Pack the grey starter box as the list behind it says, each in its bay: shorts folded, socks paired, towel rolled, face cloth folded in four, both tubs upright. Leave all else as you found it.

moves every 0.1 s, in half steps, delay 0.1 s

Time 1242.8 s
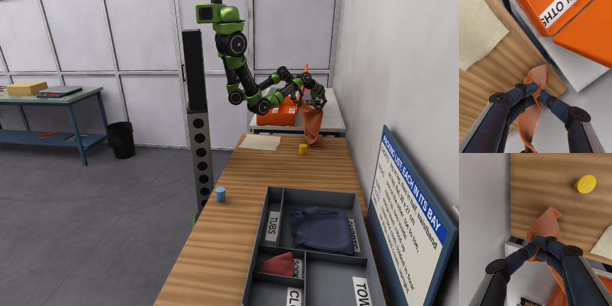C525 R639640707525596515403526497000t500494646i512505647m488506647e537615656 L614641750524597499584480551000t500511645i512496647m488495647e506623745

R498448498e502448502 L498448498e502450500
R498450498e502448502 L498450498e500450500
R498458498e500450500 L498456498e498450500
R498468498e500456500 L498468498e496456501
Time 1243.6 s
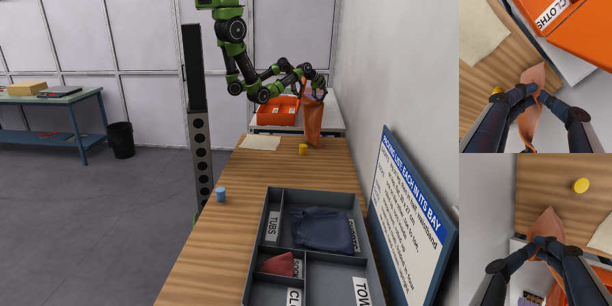C525 R639629707525596515403526497000t500494646i512505647m488506647e536603656 L614629750524597499584480551000t500511645i512496647m488495647e505611745

hold
hold
hold
hold
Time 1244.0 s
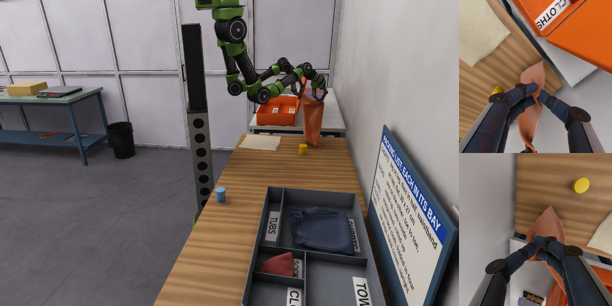C525 R639629707525596515403526497000t500494646i512505647m488506647e536603656 L614629750524597499584480551000t500511645i512496647m488495647e505611745

hold
hold
R498496498 L498496500500500498500
R498486498502500498500 L498486500501500496500
R497474496501500494500 L498474500503502493500
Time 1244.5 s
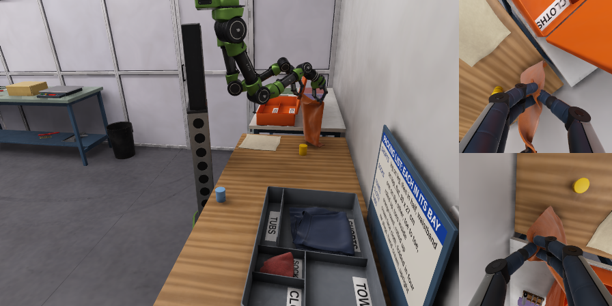C525 R639628707525596515404526497000t500494646i512505647m488506647e536603656 L614629750525597499584479551000t500511645i512496647m488495647e505611745

R495458493502500490500 L500458498504504489500
R495446491504498487500 L502446498506506487500
R495432491506498485500 L502434500505506483500
R496426488505498483500 L502426500507508481500
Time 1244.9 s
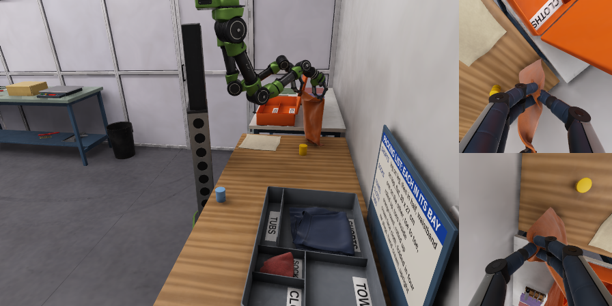C525 R639621706531594517405532497000t500494646i512505647m488506647e535604655 L615621750531595501583473548000t500511645i512496647m488495647e505611745

R496422488505498481500 L502422500507508481500
R494422487505498481500 L502422500507508481500
R494420485507498481500 L504420497507508479500
R493422481507500481500 L507422495507508479500
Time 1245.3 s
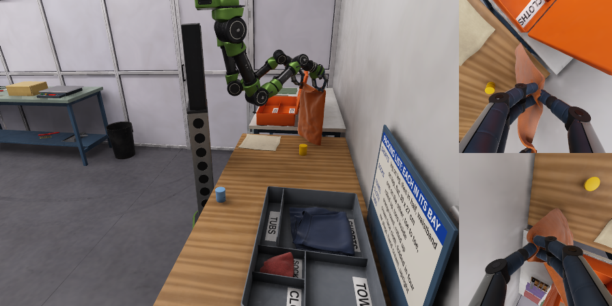C525 R639607705541589520410543497000t500494646i512505647m488506646e533605654 L616608750542591503582461543000t500511645i512496647m488495647e505611745

R492424475505500481500 L508422489507510481500
R491426471503502481500 L512424486507510481500
R491426467503502481500 L514424484505512481500
R491428467503502481500 L513426482505512481500
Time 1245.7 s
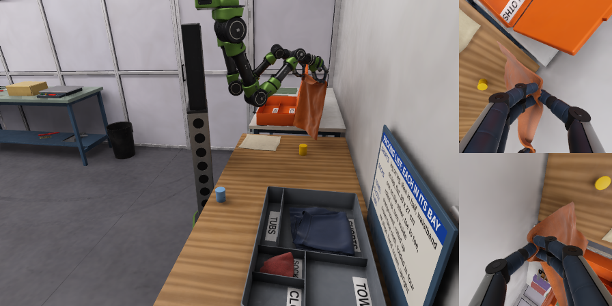C525 R638594700552583523415553499000t500494646i512505647m488506646e532605652 L618594749553585504579450536000t500511645i512496647m488496647e509611744

R491432467503502481500 L511430482503510481500
R491440471503502483500 L512436484503508483500
R492450477504502487500 L508450487504508487500
R493462483502502490500 L507460491502506490500
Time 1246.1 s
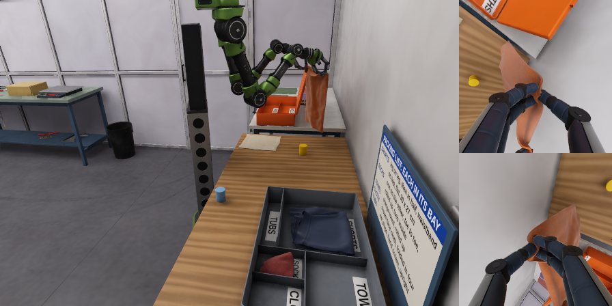C525 R637582695560576524421562502000t500494646i512505647m488506646e531606651 L621582746561579502575441530000t500511645i512496647m488496646e513610744

R494478489
L500488498
R498496498
hold
